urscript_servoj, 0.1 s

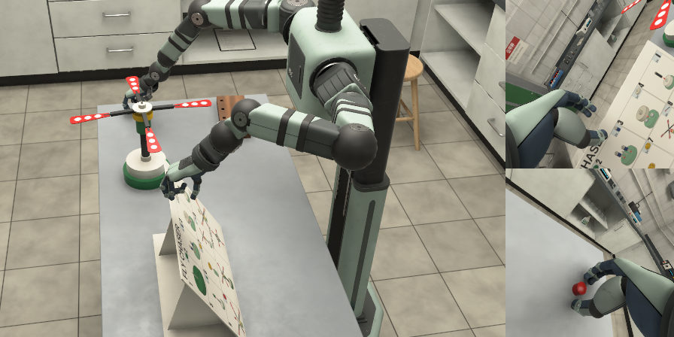R joints 87 33 -1 59 -3 8 1, 539 -510 15, -1 0 -100, 85 -53 -1, 38, tips 12 14 104, 20 65 105, 6 64 105, -8 33 55. L joints 139 75 50 120 58 4 -62, 470 319 320, 1 1 -100, -97 26 -1, 34, tips 12 -16 105, 20 -62 106, 5 -63 105, -8 -33 56. Torso joints 809. Base. Camera 588 1469 1292, -19 -77 -61, -98 20 4
servoj([1.5135, 0.5700, -0.0252, 1.0286, -0.0489, 0.1464, 0.0215]) # right
rq_move(135) # right
set_thumb([0.012, 0.014, 0.104]) # right
set_index([0.020, 0.065, 0.105]) # right
set_middle([0.006, 0.064, 0.105]) # right
set_ring([-0.008, 0.033, 0.055]) # right
servoj([2.4342, 1.3098, 0.8660, 2.0872, 1.0117, 0.0678, -1.0829]) # left
rq_move(147) # left
set_thumb([0.012, -0.016, 0.105]) # left
set_index([0.020, -0.062, 0.106]) # left
set_middle([0.005, -0.063, 0.105]) # left
set_ring([-0.008, -0.033, 0.056]) # left
set_torso([0.809])
set_base([0.000, 0.000, 0.0000])

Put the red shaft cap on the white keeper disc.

servoj([1.5138, 0.5699, -0.0251, 1.0293, -0.0490, 0.1476, 0.0216]) # right
rq_move(159) # right
set_thumb([0.012, 0.019, 0.104]) # right
set_index([0.020, 0.060, 0.105]) # right
set_middle([0.006, 0.060, 0.105]) # right
set_ring([-0.008, 0.033, 0.056]) # right
rq_move(146) # left
set_thumb([0.012, -0.015, 0.105]) # left
set_index([0.020, -0.063, 0.106]) # left
set_middle([0.005, -0.063, 0.106]) # left
set_base([0.000, 0.000, -0.0003])
